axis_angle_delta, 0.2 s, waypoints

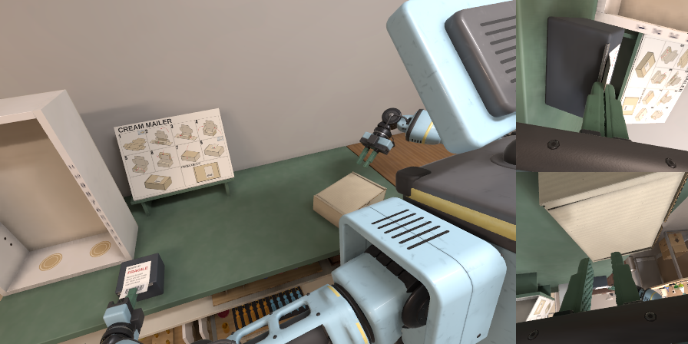R 562 -157 158, -18 69 -70, -97 -25 1, 22. L 409 754 84, 96 -11 -27, 26 -4 96, 0. Base. Camera -96 500 753, 78 -25 -58, -36 -93 -8

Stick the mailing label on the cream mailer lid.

right position: 0.0 0.1 0.0
left position: -0.1 0.0 -0.4; rotation: 0.49 0.83 -0.27 0.5
base: 0.0 0.0 0.0
